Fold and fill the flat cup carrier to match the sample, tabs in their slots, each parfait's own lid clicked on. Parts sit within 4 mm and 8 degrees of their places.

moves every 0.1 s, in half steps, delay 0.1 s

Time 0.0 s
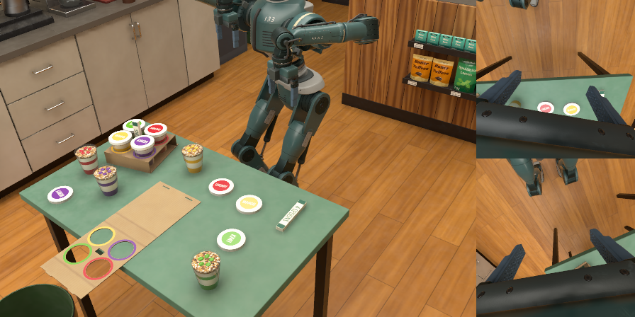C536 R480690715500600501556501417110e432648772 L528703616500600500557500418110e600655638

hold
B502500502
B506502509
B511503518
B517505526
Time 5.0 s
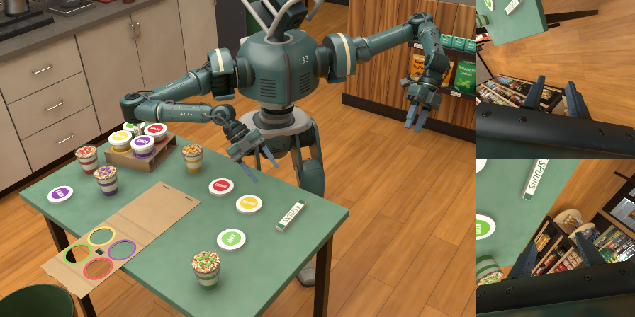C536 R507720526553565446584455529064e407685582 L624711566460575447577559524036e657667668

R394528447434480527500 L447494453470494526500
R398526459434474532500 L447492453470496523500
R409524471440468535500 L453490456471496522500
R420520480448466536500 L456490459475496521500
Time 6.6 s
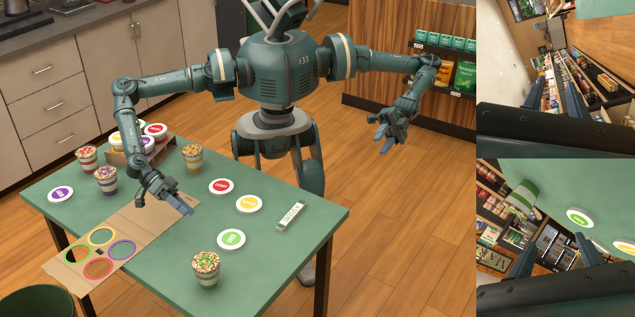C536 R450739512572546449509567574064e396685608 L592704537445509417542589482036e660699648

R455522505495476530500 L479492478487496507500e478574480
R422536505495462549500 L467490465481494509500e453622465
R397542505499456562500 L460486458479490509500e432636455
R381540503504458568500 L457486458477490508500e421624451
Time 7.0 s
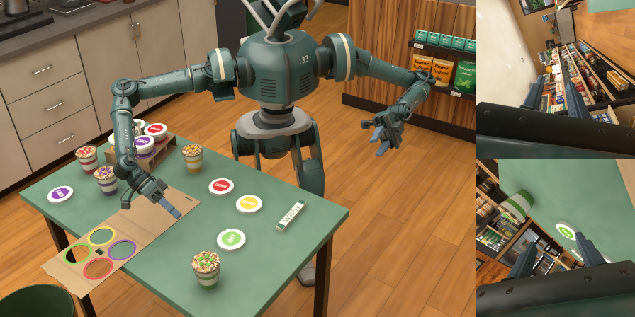C536 R440744513569561460480568570064e396685606 L587703532448498415538589475036e655715643

R371532501511466570500 L459486459477490508500
R366522498515474571500 L459488459479490507500
R364512497518484571500 L463490467482490504500
R366502495518492568500 L469492474486492502500
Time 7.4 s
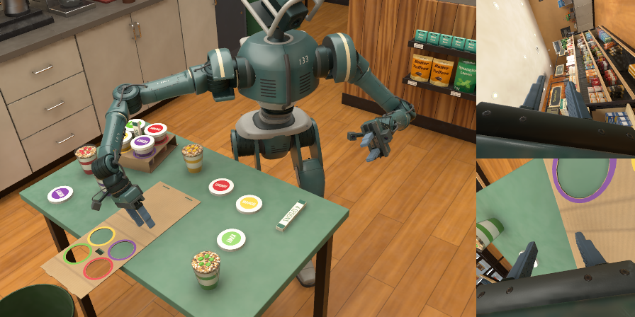C536 R413751514538590481433541562064e399687598 L578700523454481413535586463036e637738632

R391492496516500557500 L476494478489494503500
R422490497510502543500 L481494483490496501500
R458494496505502523500 L488496490494496500500
R484498498503500509500 L494498497
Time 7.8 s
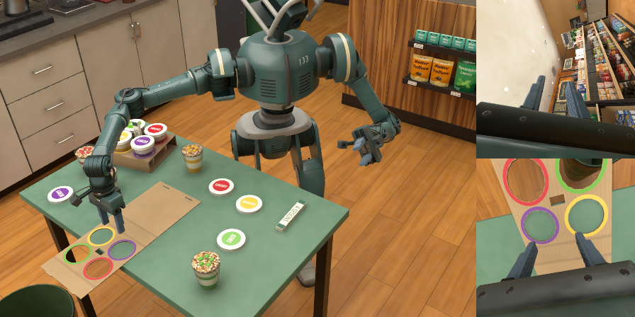C536 R390750513499600492422504562064e402687591 L572698518458472413536582456036e625746627

R499500499500500503500
hold
hold
R500510500
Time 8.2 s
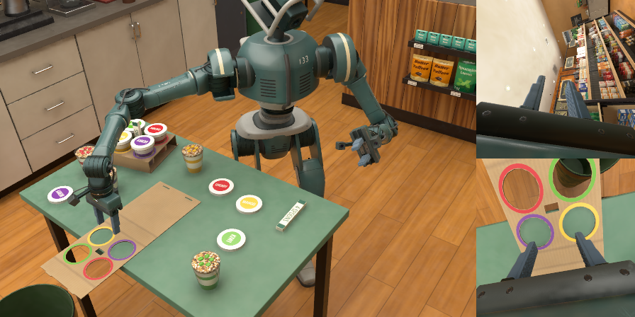C536 R388750513494600493422500563064e402687590 L571698518459472413537582456036e623747626

R499524499
R497542497
R496556498
R496556498
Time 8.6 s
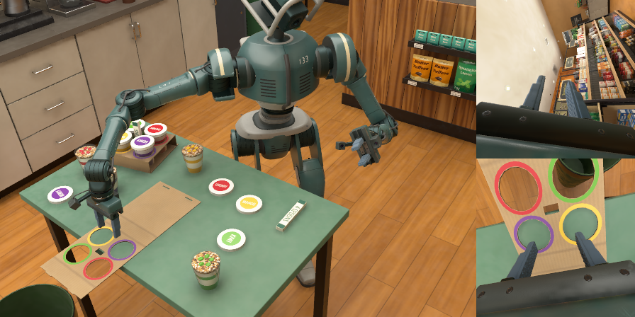C536 R388755513495600493422500563064e403688589 L571698518459472413537582456036e623747626

R497546497
R499534499
R499526499
R500516500
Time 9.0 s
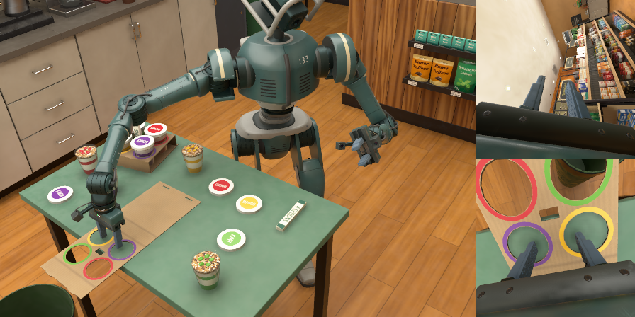C536 R387765512495600493422500563064e405691587 L571698518459472413537582456036e623747627

hold
hold
R500508500
R500506500500500500460
hold
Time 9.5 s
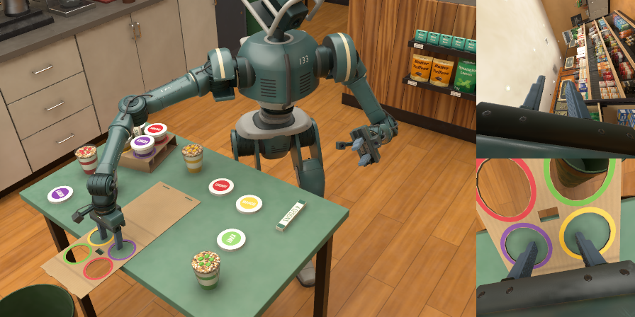C536 R387766512494600493422500563064e405691587 L571698518459472413537582456036e623747627

L499500499
hold
hold
hold
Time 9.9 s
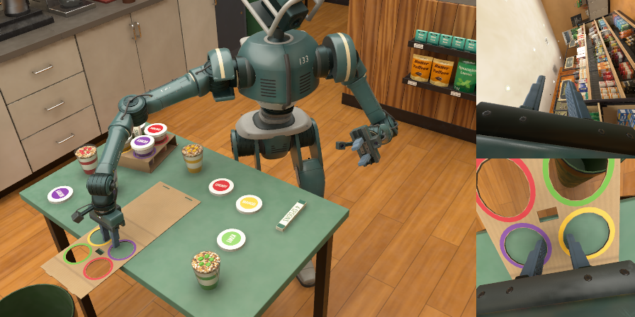C536 R387766512494600493422500563032e405691587 L571698518459472413537582456036e623747626

hold
hold
R501488499500500500493 L493500498503506489500
R503472497500498500504 L489500500508512476500
R513460496500496500500 L487498501506518469500
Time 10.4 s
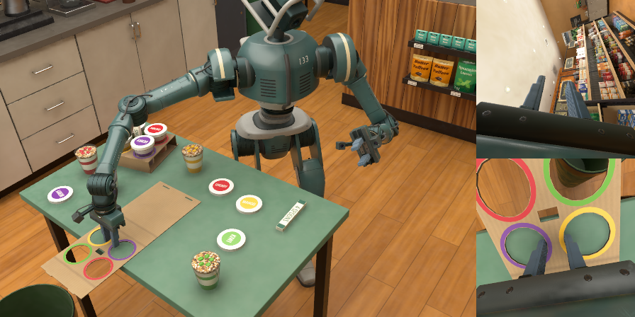C536 R387765512494600493422500563030e404691587 L571698518457474414539581456036e625746626

R524460493500492500500 L484500504505524468500
R530462491500490500500 L484500504505526468500
R530466491500490500500e499484499 L486502505503524472500
R527474494500492500500 L491502505501520477500
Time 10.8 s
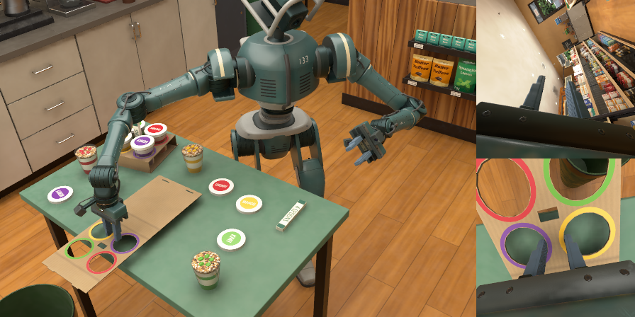C536 R392757511495600493419500558030e404689588 L568698518440489421550573453036e645723620

R526482495501492499500 L491502505498518483500
R524486493501492499500 L493502504498516486500
R526484492500492500500 L491502503499516487500
R524484493500492500500 L494502503500516486500
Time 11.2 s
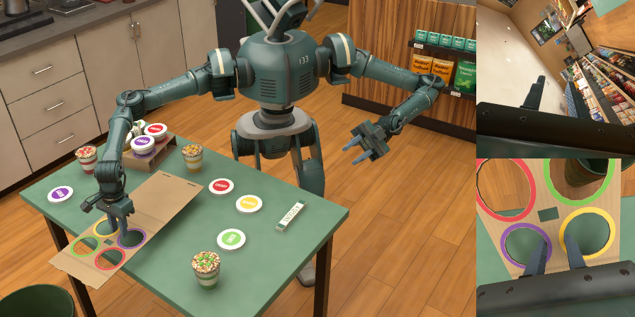C536 R397752509495600493415500553030e404687588 L567698519430497429553565446036e654699616

R524484493500492500500 L494502503499516484500
R533480491500490500500 L493502504498522486500
R557464484500482500500 L487502510493542484500
R577452479500476500500 L491504511493548493500
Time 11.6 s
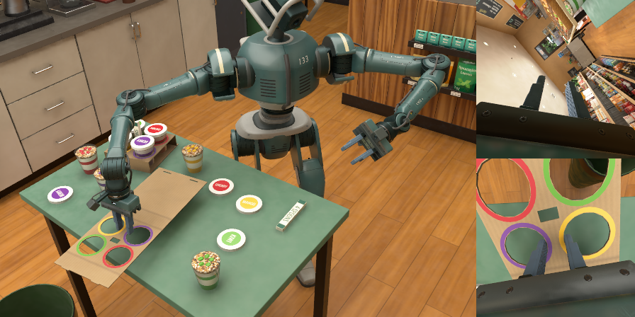C536 R403748508496600492412500548030e404686587 L566698519421504438551559438036e653680611

R587446475500474500500 L500504506501520518500
R585446477501474499500 L509500497507486543500
R575450481501476499500 L514496492509464544500
R564458483500478500500 L517496489508458537500
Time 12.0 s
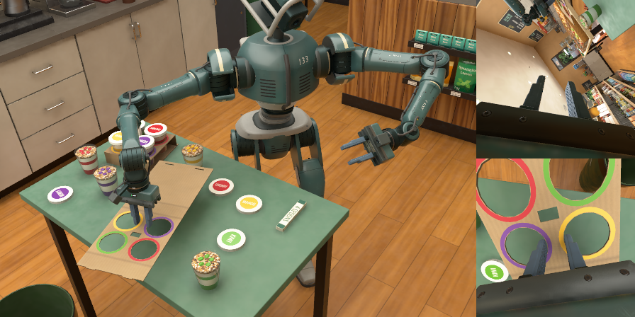C536 R420738503497600492405500530030e408684581 L566698520414493450535563431036e651679608

R557464484500480500500 L516500490508458531500
R551468487500484500500 L516502493505462526500
R544472488500486500500 L514502495502466523500
R540474490500488500500 L514500495502468523500
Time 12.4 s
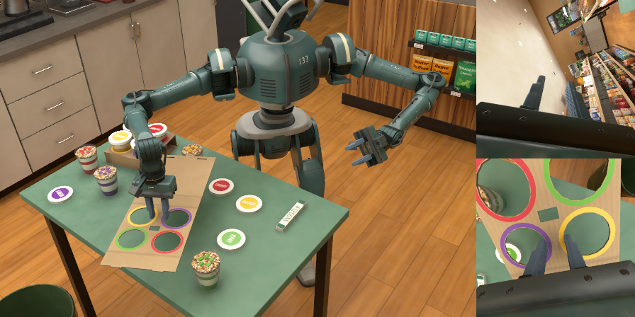C536 R433729500498600491401500516030e412682576 L569698518435478427537575445036e653701615

R537476490500488500500 L513502493504468518500
R533480491500490500500 L511502495504472516500
R520488495500494500500 L507502496501482510500
R507496499
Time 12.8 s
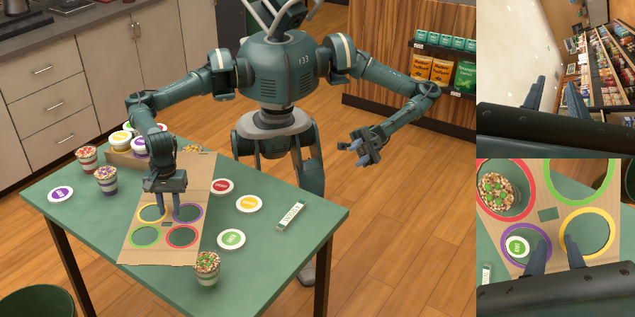C536 R441724497499600491400500507030e416681572 L571698517456472415536581455036e650708615

hold
R500500500
hold
B501501494
B503503482
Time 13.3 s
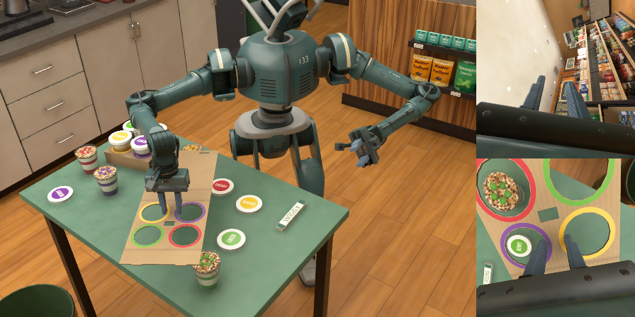C536 R442724497499600491400500507030e416680571 L571698517459471413536582456036e650709614

B507505467
B510507453
B513509442
B514510434
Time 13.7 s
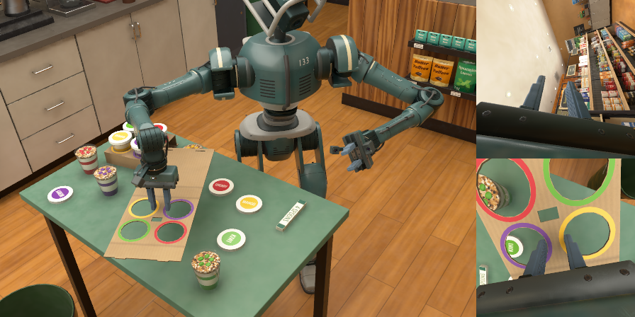C536 R431724503498600491401500515030e412680579 L562698511452471417532582453036e649708601

B515511429
B516511427
B516511428
B514510433
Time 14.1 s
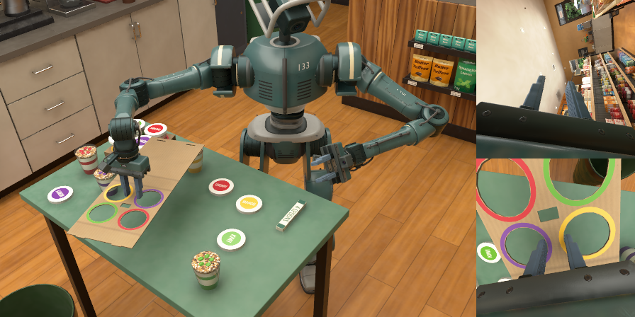C536 R409724520497600492406500535030e406680598 L538698501436471429522582447036e642709571

B512509441
B510507452
B508505465
B505503480
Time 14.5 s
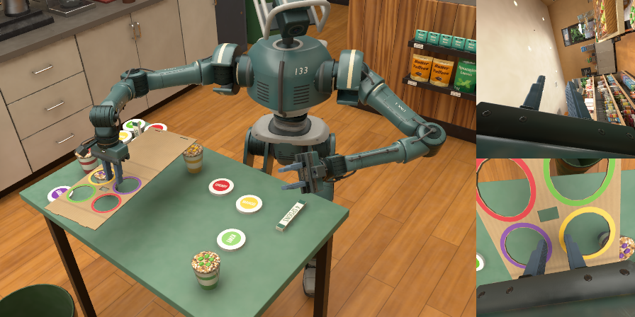C536 R392724538495600492414500552030e403680616 L516698496424471442512582444036e631709547

hold
hold
hold
hold
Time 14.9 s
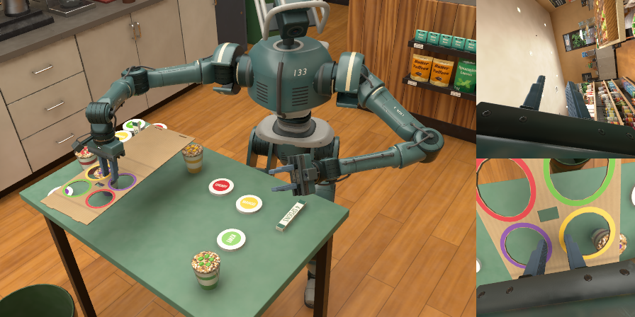C536 R389724542495600493416500555030e403680619 L512698496422471444510582443036e628709542

hold
R510496493497496500500
R522490482493490501500
R536484471486484502500
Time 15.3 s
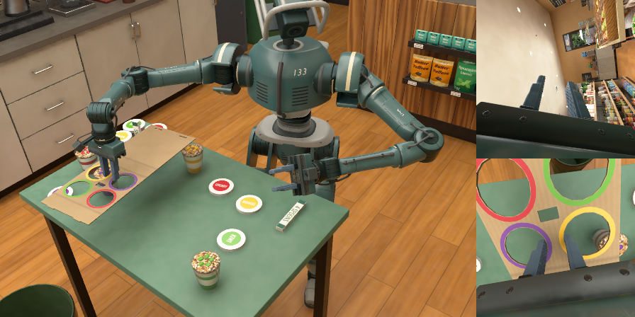C536 R391723541495599491415500553030e403680619 L512698496422471444510582443036e628708542

R549478462482478504500
R556474457479474504500
R561474453479472504500
R561476453476472504500
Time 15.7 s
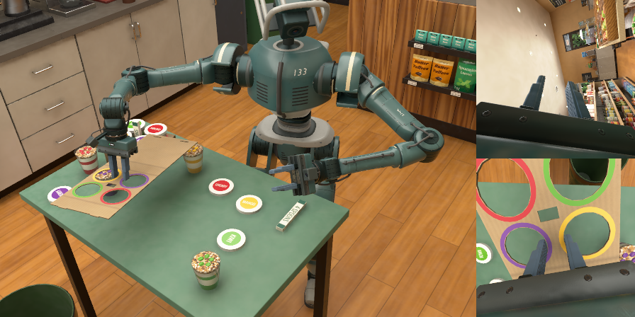C536 R401718532495597477407504538030e403680619 L512698496422471444510582443036e628708542

R563478453476472504500
R562484455479472504500
R563490453479472504500 L497500500
R563496453476472504500 L483498497
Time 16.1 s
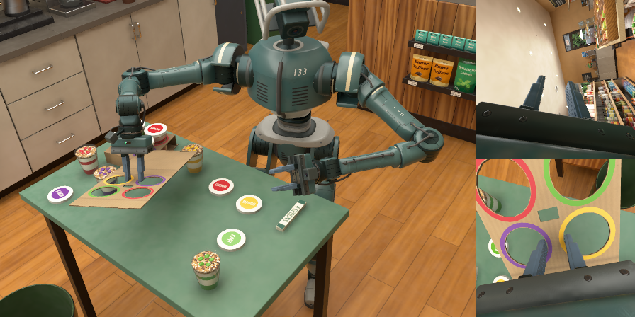C536 R415714522498592460402506517030e404681617 L512698496422471444510582443036e628708542

R563496453476474504500 L465494495
R563496453477474502500 L439490491
R563498453479472504500e505506482 L420486488
R560504456479474504500e506506483 L406484485
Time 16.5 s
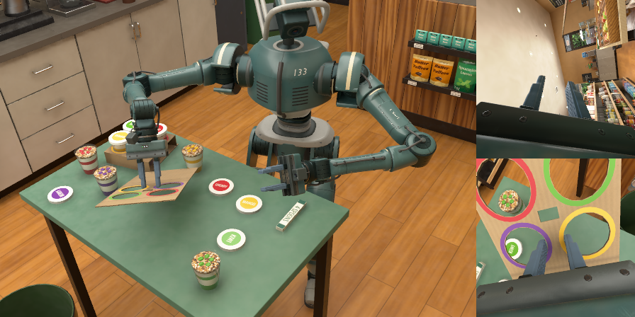C536 R429713512506583445400504496030e405683613 L502697494422471445510582443036e621710538

R553510463480476502500 L403484485501498499500
R533528477489486503500 L404484486
R512542492496494501500 L414486488
R501544499 L434490491
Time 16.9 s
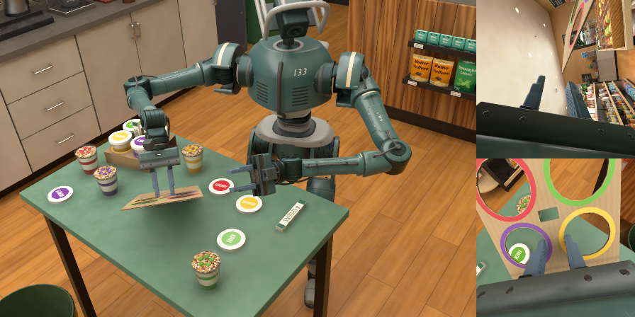C536 R438718506512577437402500482030e406685610 L482693491422471444511582443036e601710531

R499534501 L458494493
R500518500 L480496497
hold
R500502500
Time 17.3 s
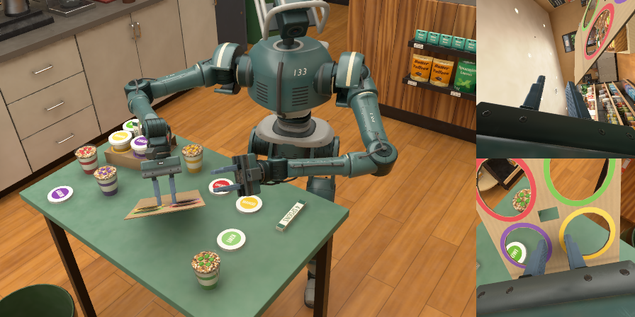C536 R438724506512577437402500481030e406688611 L474692490422472444511582443036e591709529

hold
hold
hold
L497512489
L492524474
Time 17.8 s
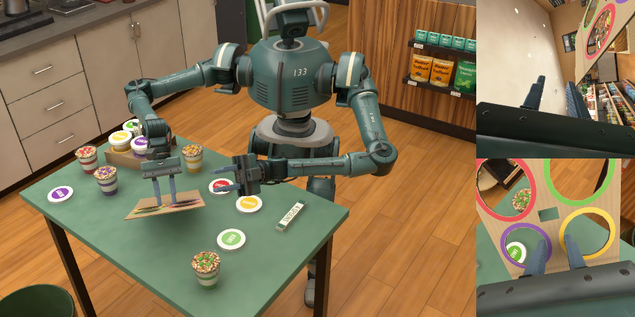C536 R438724506512577437402500481030e406688610 L474692490422472444511582443036e591709529

L487540457e479518507
L481548446501500499500
L471532450
L464508460
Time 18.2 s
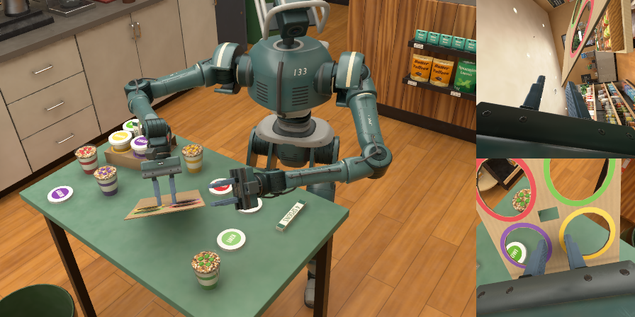C536 R438724506512577437402500481030e406688611 L471699482422472444511582444036e587713531

L464494471
L472494480
L486494488
hold
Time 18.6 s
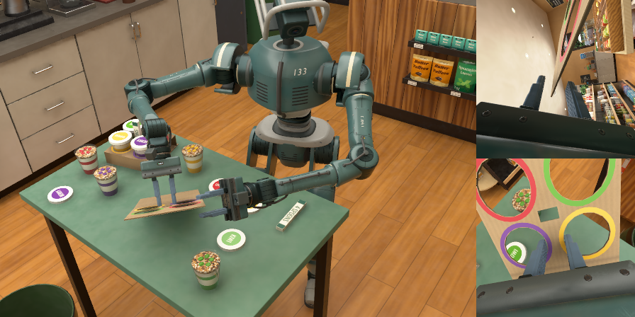C536 R438724506512577437402500481030e406688611 L464699475422472444511582444036e578713531

hold
L500500500500500500465
hold
hold
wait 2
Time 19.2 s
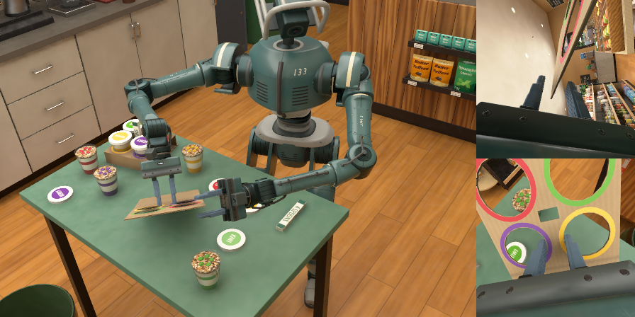C536 R438724506512577437402500481030e406688611 L464699474422472444511582444036e577712531

hold
hold
hold
hold
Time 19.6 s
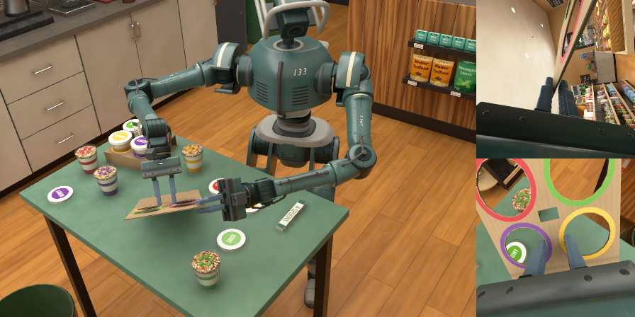C536 R438724506512577437402500481030e406688611 L464699474422472444511582444007e577712531

R500498500
hold
hold
R500500500497500500514
hold
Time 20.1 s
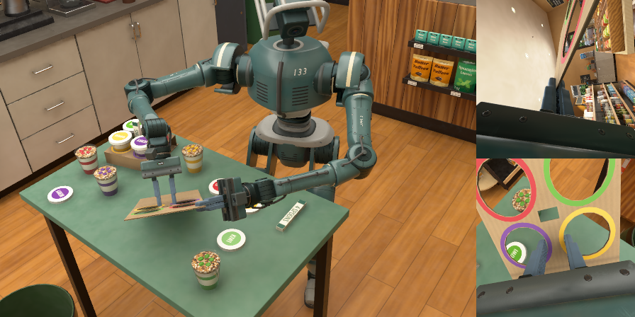C536 R438724506512577437402500481030e406688610 L464699474422472444511582444002e577712531

R500500500500500500500
hold
R500494503 L499498501496500498500
R498488510 L498494504490500498500
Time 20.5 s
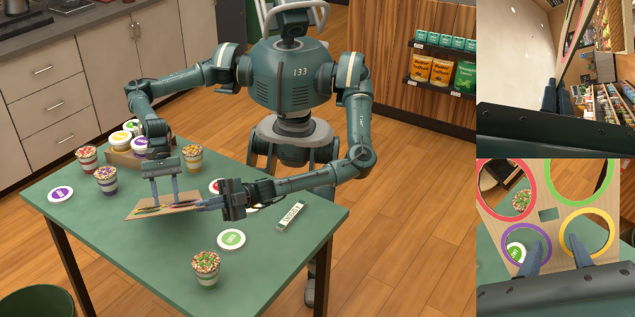C536 R438724506512577437402500481044e406688611 L464699474422472444511582444002e577712531

R495478521 L498488510480500497500
R494468531 L500482514470500495500
R492472538501500501500 L498478516463500493500
R489490544503502503500 L497478517461500493500
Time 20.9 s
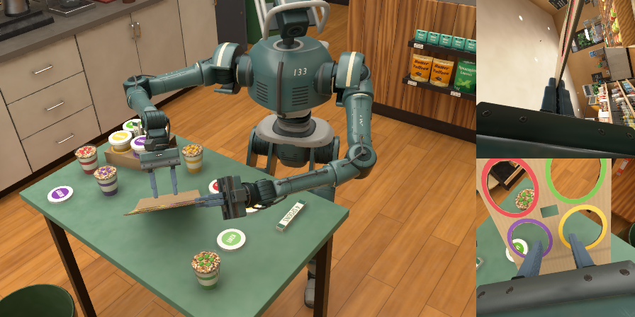C536 R437718511512577437402500481044e405687614 L463696476421466449514571431002e577712531

R486510546506502503500 L497482520461500493500e497480491
R486524549506502503500 L497482520462500495500e497476491
R486532552507500504500 L497482520463500493500
R485534553506500506500 L495482521462500492500
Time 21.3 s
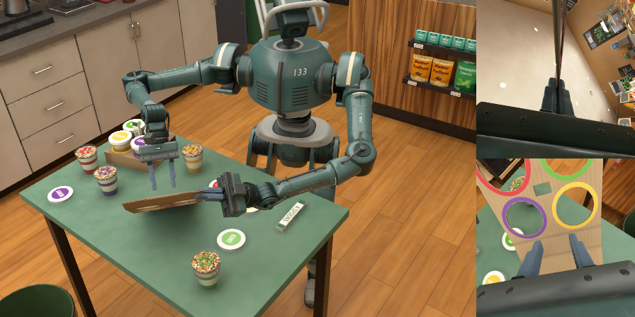C536 R434721521509579439402498482044e402686622 L463692480419457460516549414002e577708529

R485536553506500506460 L497486520461500493500
R485536553507502504460 L497486520461500493500
R483536552507502504460 L495486521461500493500
R485538553507502504467 L495486521461500493500
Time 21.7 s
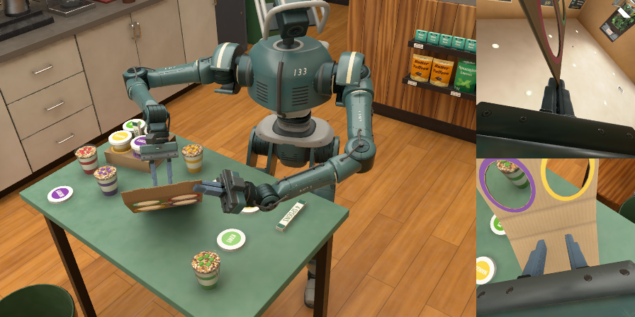C536 R431728532506582443402495483028e401687633 L462689484417452473518523404002e576705528

R485536553506500506500 L497488523461500493500
R483538552507500504500 L497490523461500493500
R483538549507502504500 L495492521462500492500
R485538548506502506500 L494492522462500492500
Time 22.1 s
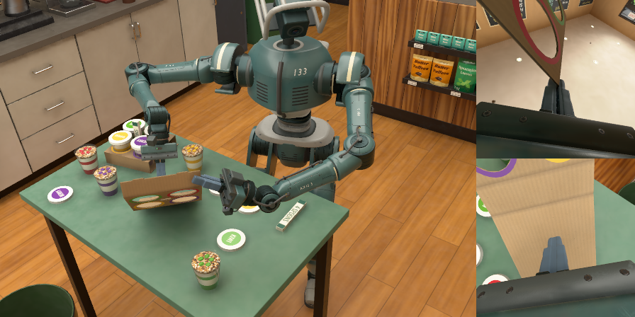C536 R427736544502585447402492483000e400687642 L461686489414450487519494402002e575701528

R488538539504500504500 L497492523461500493500e496474496
R492542527506500503500 L497492523461500493500e496472496
R497546506 L497496520462500492500e496476496
R503550483 L495500518462500492500e494480497
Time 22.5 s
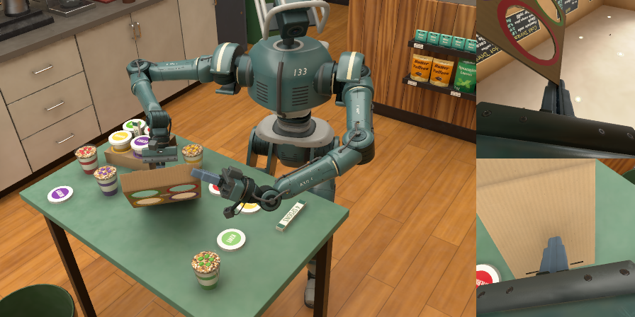C536 R425745551500586450402490484000e401687649 L460684493412453500518466408002e574696527

R505552473 L497520511463502493500e489490503
R503550472 L500546500466500494500e479506504
R503548477 L501572499470500495500e476522509
R502548484 L501580501472500497500e471530511
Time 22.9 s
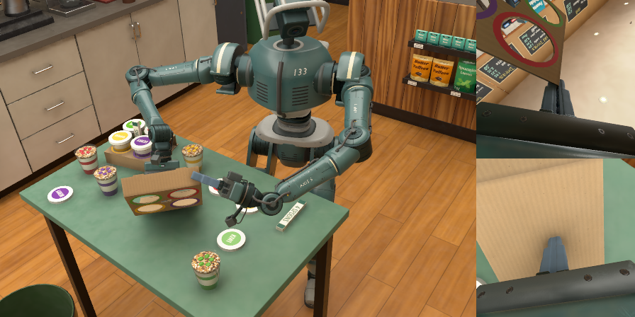C536 R426755546500586450402490483000e401691643 L460691495409459511515443419002e572694527

R502546490 L497574514472502497500
R500540494e502510482 L494560531469502496500
R499530499e500500489 L492538549465500495500
R500518500501500501500e500502494 L490512562462500495500
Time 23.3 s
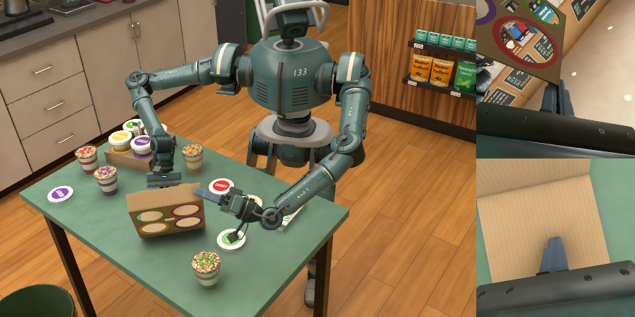C536 R426764544500586450402490484000e401694638 L459706499408466519513427433002e567700529

R500514500 L487500570462502492500
L485502577462502492500
L486502575462502492500
L486504575461502493500
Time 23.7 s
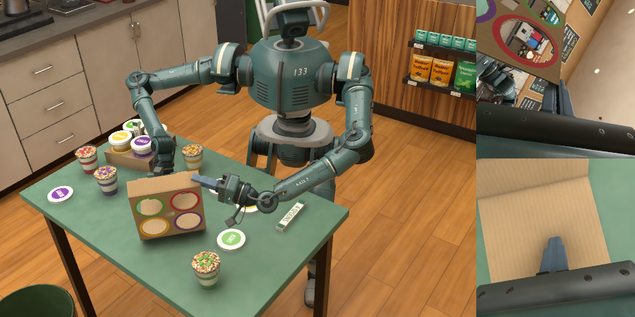C536 R426764544499586449402489484000e401694638 L456705514406478526509411456002e573696527

L486506575462504495500
L486510572463504493500
L487514570463504493500e497482497
L487518568462504495500e493484498
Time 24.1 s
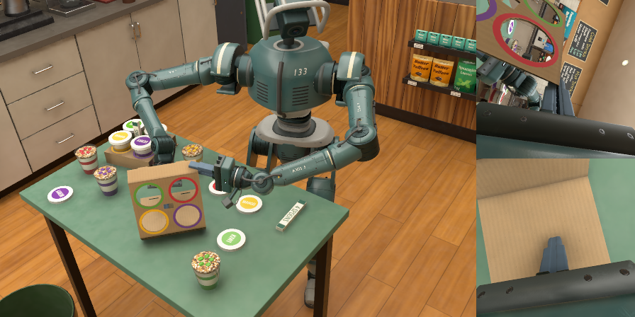C536 R426764544499586449402489484000e401694638 L454707530405491531503402482002e576693526

L489516558468504495500
L492512544477504497500
L497508525487504498500
L498504510493504498500
